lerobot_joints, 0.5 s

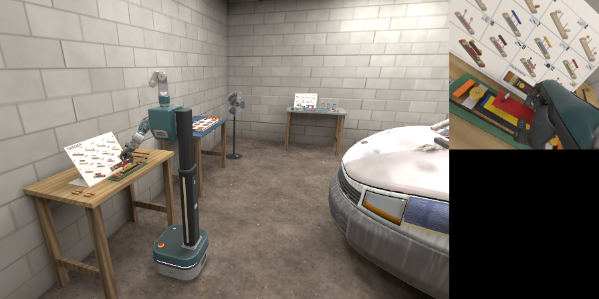R joints 69 14 -106 125 27 -98 115, 357 95 72, -1 7 -100, 100 0 -1, 15, tips 17 26 107, 18 66 108, 6 45 63, -10 43 56, -22 42 51. Torso joints 785. Base. Camera -854 1472 768, 29 -90 -33, -95 -30 0
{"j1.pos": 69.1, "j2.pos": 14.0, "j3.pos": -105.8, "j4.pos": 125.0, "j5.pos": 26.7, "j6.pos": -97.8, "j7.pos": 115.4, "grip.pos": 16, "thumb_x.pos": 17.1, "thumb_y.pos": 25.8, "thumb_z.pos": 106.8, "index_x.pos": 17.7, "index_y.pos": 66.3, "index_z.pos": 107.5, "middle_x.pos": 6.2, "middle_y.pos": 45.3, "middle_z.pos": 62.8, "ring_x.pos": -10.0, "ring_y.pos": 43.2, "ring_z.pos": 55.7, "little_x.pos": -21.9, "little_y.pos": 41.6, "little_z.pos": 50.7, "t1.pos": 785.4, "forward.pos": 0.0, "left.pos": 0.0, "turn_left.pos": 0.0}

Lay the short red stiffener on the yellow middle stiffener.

{"j1.pos": 65.7, "j2.pos": 13.9, "j3.pos": -109.8, "j4.pos": 120.6, "j5.pos": 21.6, "j6.pos": -93.8, "j7.pos": 116.1, "grip.pos": 0, "thumb_x.pos": 17.2, "thumb_y.pos": 30.5, "thumb_z.pos": 104.5, "index_x.pos": 18.8, "index_y.pos": 59.2, "index_z.pos": 104.6, "middle_x.pos": 6.2, "middle_y.pos": 45.0, "middle_z.pos": 63.2, "ring_x.pos": -10.2, "ring_y.pos": 43.5, "ring_z.pos": 55.6, "little_x.pos": -21.4, "little_y.pos": 41.1, "little_z.pos": 51.1, "t1.pos": 786.9, "forward.pos": -0.1, "left.pos": -0.2, "turn_left.pos": 0.0}
